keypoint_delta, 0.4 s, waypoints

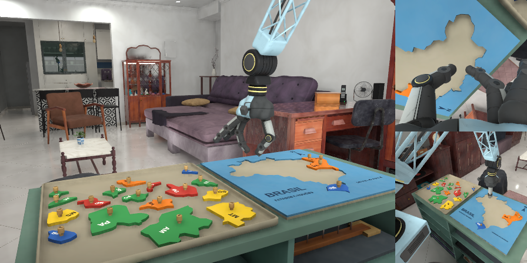R 180 249 999, -5 100 4, -80 -6 59, 20, tips 0 -23 176, 30 124 157, 0 20 178, -30 123 159. Base. Camera 326, 0 19 98, 100 1 0

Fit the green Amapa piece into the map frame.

R352500442494501493515501512t500500500i500500501m500501500r500503497 B500500500
